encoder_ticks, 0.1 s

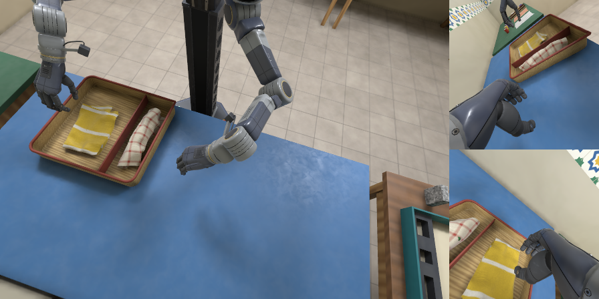R joints 60 81 -79 107 58 -77 45, 519 -238 195, 1 0 -100, 100 0 1, 36, tips 15 21 124, 21 72 126, 4 72 125, -13 73 122, -28 75 109. L joints 42 67 -58 64 88 -90 -63, 560 230 141, 0 0 -100, -21 98 0, 50, tips 15 -14 125, 21 -80 125, 4 -80 125, -12 -80 122, -28 -82 109. Torso joints 541. Base. Camera 815 347 817, -45 -6 -89, -31 95 9
2728,2968,1153,3265,2706,1175,2563,36,15,21,124,21,72,126,4,72,125,-13,73,122,-28,75,109,2531,2815,1392,2773,3051,1021,1327,50,15,-14,125,21,-80,125,4,-80,125,-12,-80,122,-28,-82,109,541,0,0,2048

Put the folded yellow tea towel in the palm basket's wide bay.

2734,2976,1167,3278,2723,1159,2564,36,15,21,125,21,72,126,4,72,125,-13,73,122,-28,75,109,2531,2815,1392,2772,3051,1021,1327,51,15,-14,125,21,-80,125,4,-80,125,-12,-80,122,-27,-82,109,541,0,0,2048
